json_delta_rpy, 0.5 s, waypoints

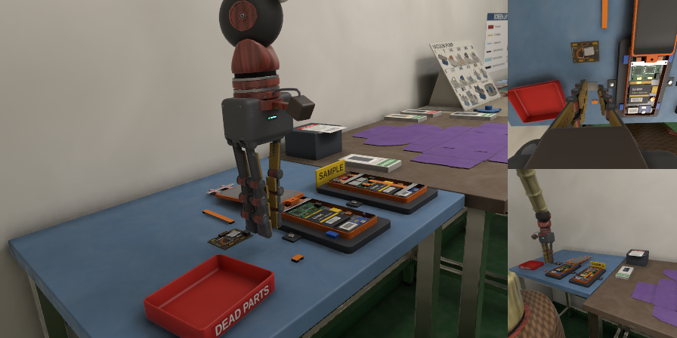R 335 458 853, -1 0 -100, 38 -92 -1, 21. Base. Camera -175 650 1088, 91 -32 -28, -35 -93 -8

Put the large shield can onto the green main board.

{"arm": {"position": {"x": 59.5, "y": -79.0, "z": 1.5}, "rotation": {"roll": 2.6, "pitch": 1.4, "yaw": -0.2}, "grip": 0.13}, "base": {"forward": -0.1, "left": 0.1, "turn_left": 0.0}}
